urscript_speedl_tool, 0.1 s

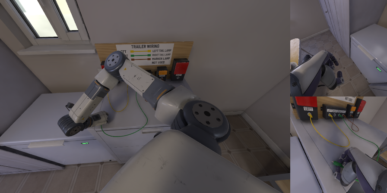R -281 551 331, -23 93 30, 80 0 59, 1, tips 18 34 105, 19 57 107, 6 44 70, -10 41 61, -21 40 56. L -548 373 -103, 14 92 37, 99 -14 -3, 10, tips 17 -29 107, 17 -65 108, 7 -44 74, -10 -40 66, -21 -39 60. Base. Head -53 46. Camera 547, 0 72 70, 100 0 0

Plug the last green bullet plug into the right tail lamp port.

speedl(in_tool([0.000, 0.000, 0.000, 0.00, 0.00, 0.00]), a=5) # right
rq_move(255) # right
set_thumb([0.001, 0.011, -0.001]) # right
set_index([0.000, 0.000, 0.000]) # right
set_middle([0.000, 0.001, -0.019]) # right
set_ring([0.000, 0.000, -0.013]) # right
set_little([0.000, 0.000, 0.000]) # right
speedl(in_tool([0.000, 0.000, 0.000, 0.00, 0.00, 0.00]), a=5) # left
rq_move(228) # left
set_thumb([0.000, 0.000, 0.000]) # left
set_index([0.000, 0.000, 0.000]) # left
set_middle([0.000, 0.000, 0.000]) # left
set_ring([0.000, 0.000, 0.000]) # left
set_little([0.000, 0.000, 0.000]) # left
set_base([0.000, 0.000, 0.00])
set_head([0.00, 0.00])
